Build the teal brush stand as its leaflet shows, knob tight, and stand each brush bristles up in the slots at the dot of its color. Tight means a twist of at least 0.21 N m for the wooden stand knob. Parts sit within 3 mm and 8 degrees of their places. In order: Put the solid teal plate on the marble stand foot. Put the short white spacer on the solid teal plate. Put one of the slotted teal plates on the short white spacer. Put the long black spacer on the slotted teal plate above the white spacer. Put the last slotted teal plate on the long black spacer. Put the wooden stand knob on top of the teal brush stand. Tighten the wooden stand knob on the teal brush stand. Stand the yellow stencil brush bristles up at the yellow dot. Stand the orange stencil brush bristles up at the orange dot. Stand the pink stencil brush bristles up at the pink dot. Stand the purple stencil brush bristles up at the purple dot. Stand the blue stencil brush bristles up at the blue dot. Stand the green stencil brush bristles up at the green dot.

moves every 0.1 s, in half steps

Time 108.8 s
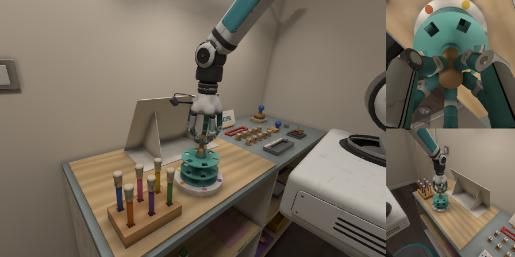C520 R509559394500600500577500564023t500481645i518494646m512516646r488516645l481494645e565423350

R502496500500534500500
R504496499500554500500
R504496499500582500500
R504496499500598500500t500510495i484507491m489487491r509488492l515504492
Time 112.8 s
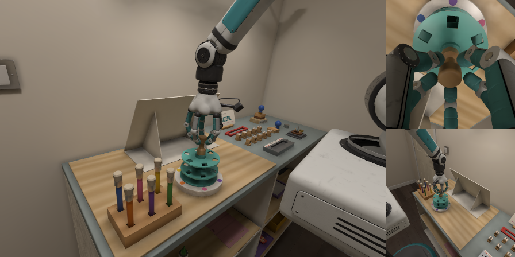C520 R509558394500600500411500454036t500474646i525492646m515521646r485521647l476492647e565423350

R502498501500398500500
R502498500500400500500
R504498499500400500500
R504498499500400500500
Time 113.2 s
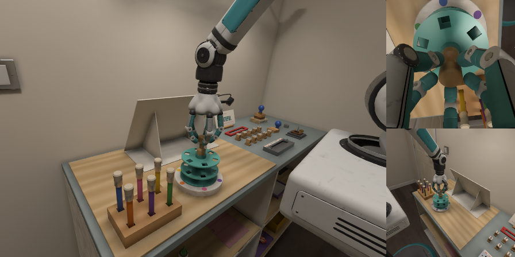C520 R509558394500600500469500405036t500474646i525492646m515521646r485521647l476492647e565423350

R504498499500400500500
R502498500500398502500
R502498501500400502500
R504498501500416500500
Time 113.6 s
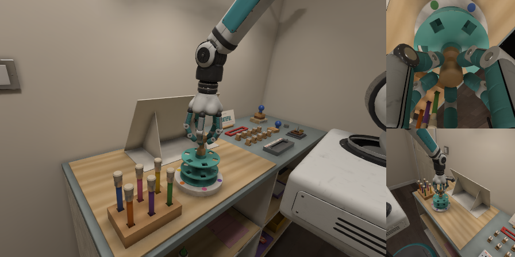C520 R509558394500600500543500410036t500474646i525492646m515521646r485521647l476492647e565423350

R504498499500440500500
R502498500500466500500
hold
hold
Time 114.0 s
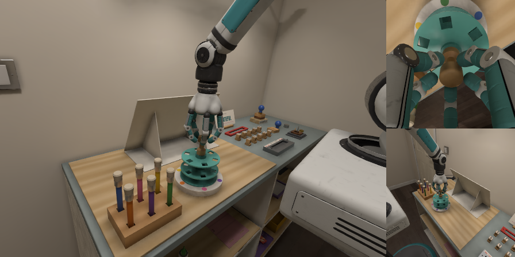C520 R509558394500600500562500421036t500474646i525492646m515521646r485521647l476492647e565423350

Rr500499500
R504500499500502500500t500503500i496501500m498497500r502497500l504501500
R504500499500508500500t500504500m497497500r503496500l505502500
R504498499500516502500i495501500m497496500r503496500
R502498501500530502500t500504500i495501500m497496500r503496500l504502500
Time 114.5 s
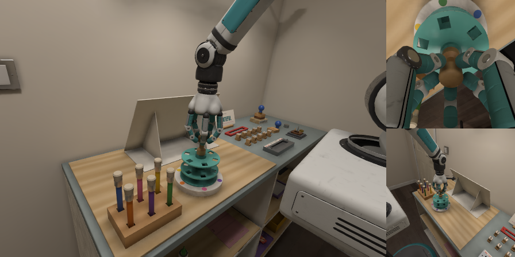C520 R509558394500600500557500418029t500477646i522493647m513518647r487518647l479493647e565423350

R502498501500548500500t500504500i500500499l503501500
R502498500500574500500t500505497i491503495m495493495r505493495l509503495
R502498500500594500500t500510494i483506490m489486490r510485489l517505489
R504498499500600500500t500512493i481507489m487484488r512483488l520506488
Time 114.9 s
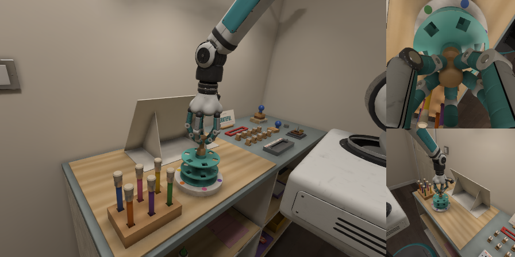C520 R509559394500600500507500400024t500479646i520493646m513516646r489516646l481494646e565423350

R504496499500602500500t500514492i479508487m486483487r512482487l521506487
R504496499500602500500i479508487r512482487l522506487
R504496499500602500500t500514492l522506486
R504496499500602500500
